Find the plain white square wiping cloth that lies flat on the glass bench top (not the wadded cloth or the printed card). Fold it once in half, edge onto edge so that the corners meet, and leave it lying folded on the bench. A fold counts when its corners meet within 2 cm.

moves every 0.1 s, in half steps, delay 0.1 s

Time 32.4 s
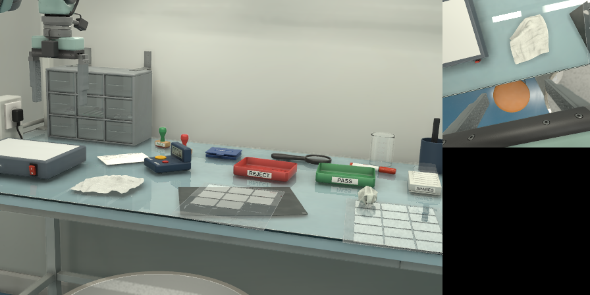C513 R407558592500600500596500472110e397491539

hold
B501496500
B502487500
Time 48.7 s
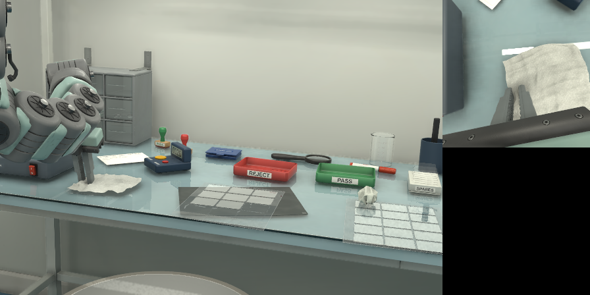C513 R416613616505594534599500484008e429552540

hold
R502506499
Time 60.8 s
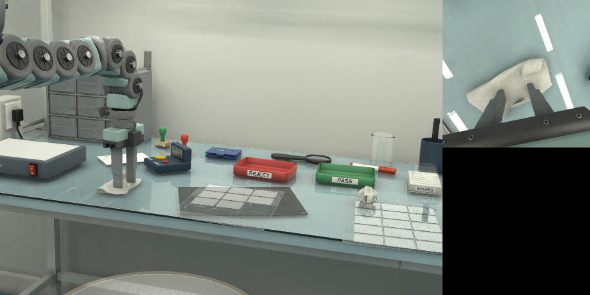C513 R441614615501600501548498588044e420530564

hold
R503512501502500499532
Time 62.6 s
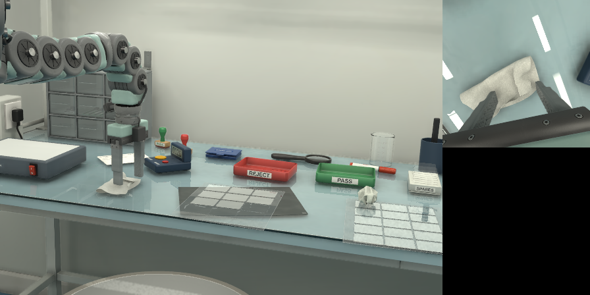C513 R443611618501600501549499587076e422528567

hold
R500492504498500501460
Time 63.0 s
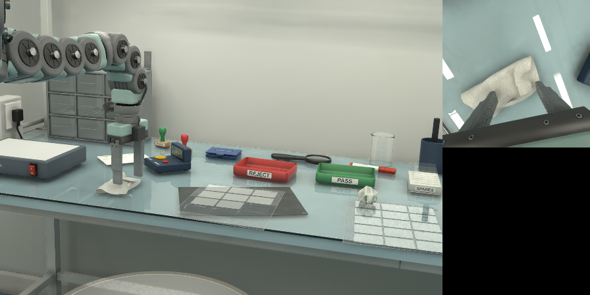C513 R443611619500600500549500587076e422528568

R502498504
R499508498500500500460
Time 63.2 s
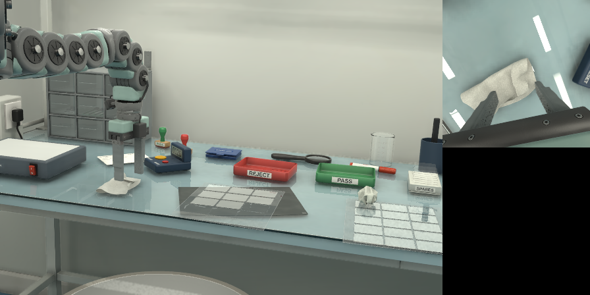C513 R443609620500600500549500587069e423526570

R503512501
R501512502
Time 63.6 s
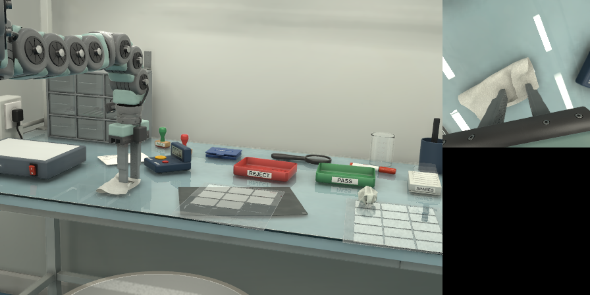C513 R443612619500600499549501587033e423527570

R501510502
R499506503
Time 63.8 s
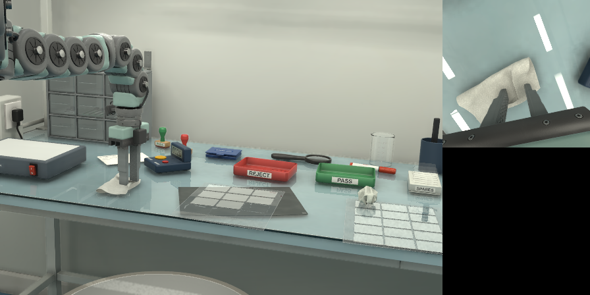C513 R443614619500600499549501587033e424528570

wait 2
R499506498
R500508500
hold
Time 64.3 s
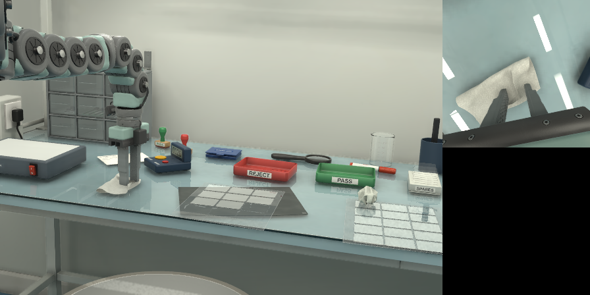C513 R443614620500600500549500587033e424528570

hold
hold
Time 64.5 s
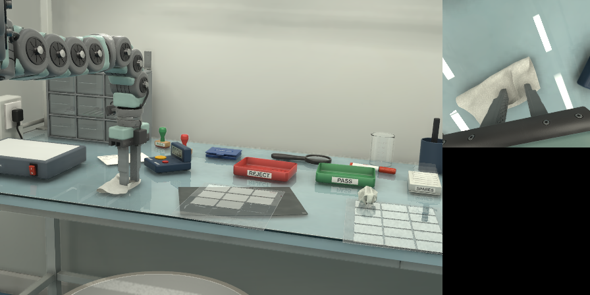C513 R443614620500600500549500587033e424528570

R500510500502500499520
R502512506
R503514507
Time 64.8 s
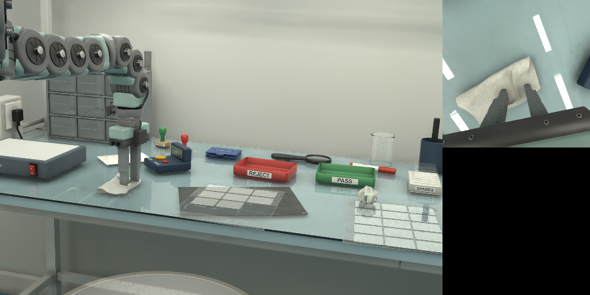C513 R444614620500600500549500587033e424528570

R507514510
hold
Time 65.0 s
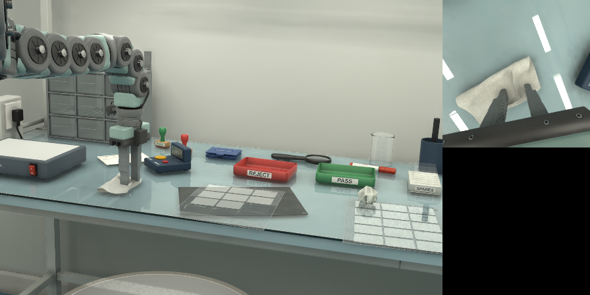C513 R444614621500600500549500587038e424527571

hold
R499514492
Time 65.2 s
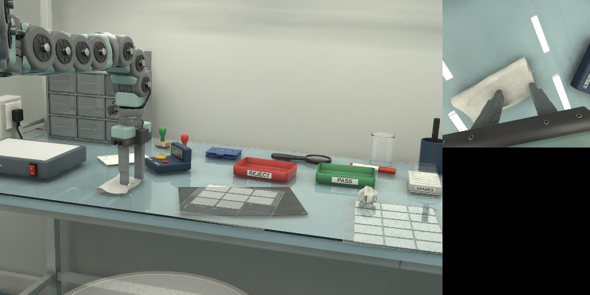C513 R445614623500600501549499587053e425527572

hold
hold
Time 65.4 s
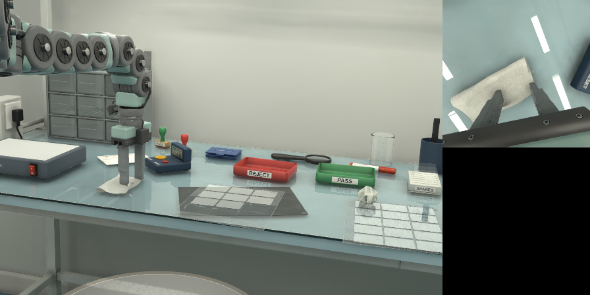C513 R445614623500600501549500587053e425527572

hold
R499504492
R499490492
R501462493
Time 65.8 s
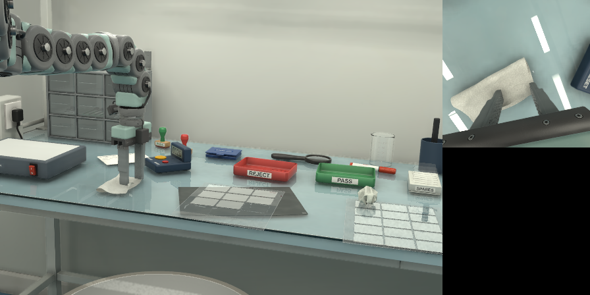C513 R445614622500600500549500587053e425527572

R502436495e490468491
R503416486e478430490
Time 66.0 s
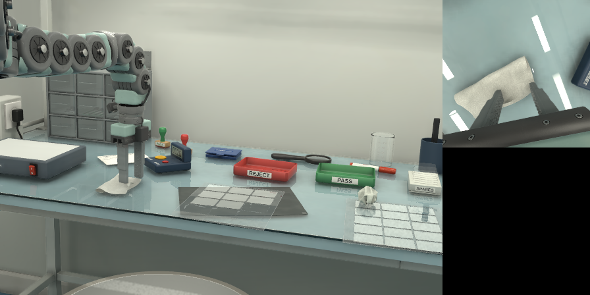C513 R444610621500600501549500587053e425526571

R502410475e471404493
R500416470e473420488
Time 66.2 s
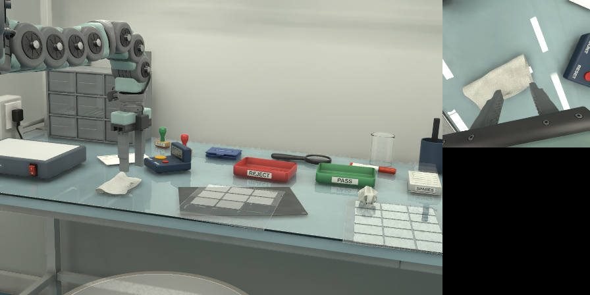C513 R445602620500600501549499587053e423519570

R500432465e482452479
R504452470e487468484
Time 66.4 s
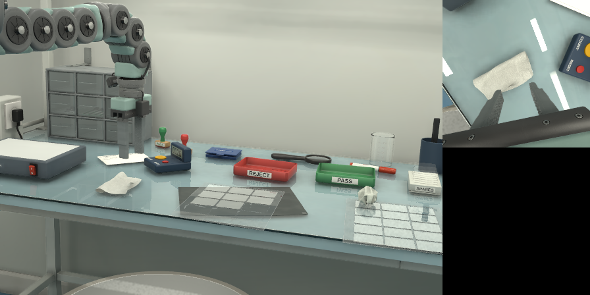C513 R445592617500600502549499587053e420510568

R502474480e492478491
R500488489e495484498
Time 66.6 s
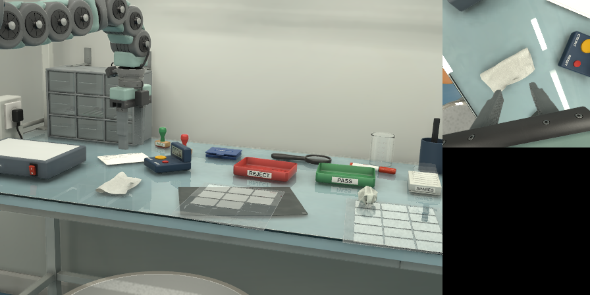C513 R446587614500600502549498587053e418507566

Re500494500
hold
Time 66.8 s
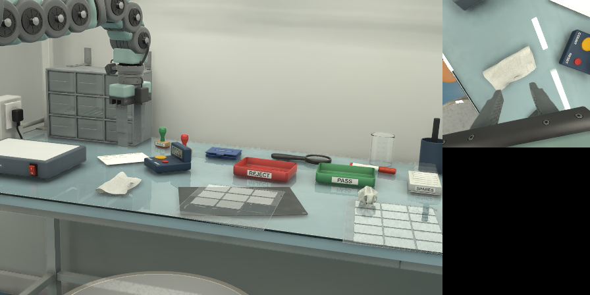C513 R445585613500600501549499587053e418505565

hold
hold
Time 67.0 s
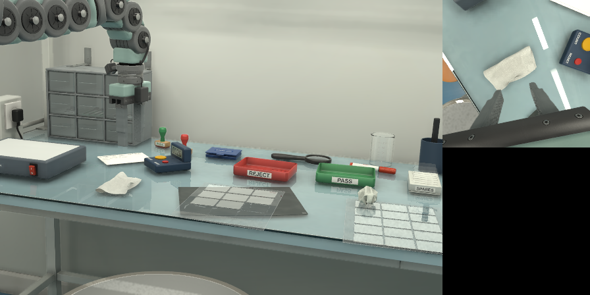C513 R445585613500600501549499587053e418505565

hold
hold
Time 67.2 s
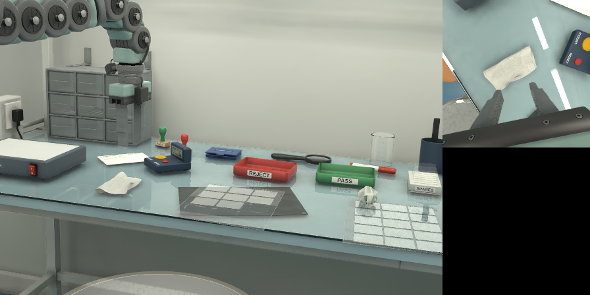C513 R445585613500600501549499587053e418505565

hold
hold
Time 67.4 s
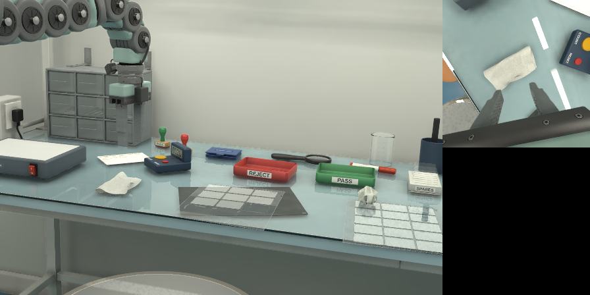C513 R445585613500600501549499587053e418505565

hold
hold
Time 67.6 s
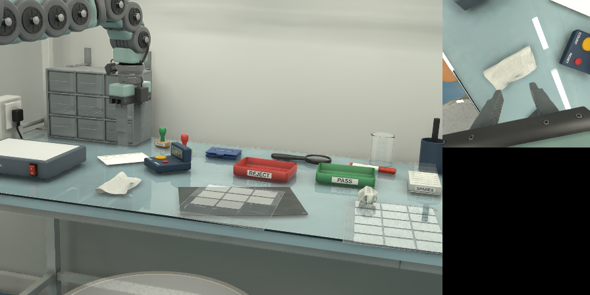C513 R445585613500600501549499587053e418505565

done
